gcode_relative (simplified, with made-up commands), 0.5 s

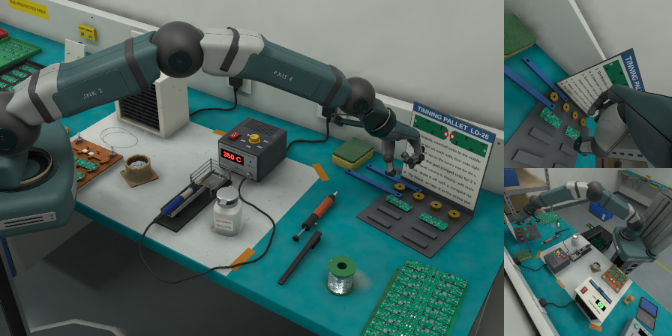R 836 -109 110, 12 -33 -94, 96 29 2, 14, tips 17 26 107, 17 67 108, 6 43 74. Base. Camera 217 -1046 917, 22 77 -60, 96 -28 0

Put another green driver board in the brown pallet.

G91 G1 X3.1 Y3.7 Z-34.6 A0.0 B0.0 C0.0 S14.3
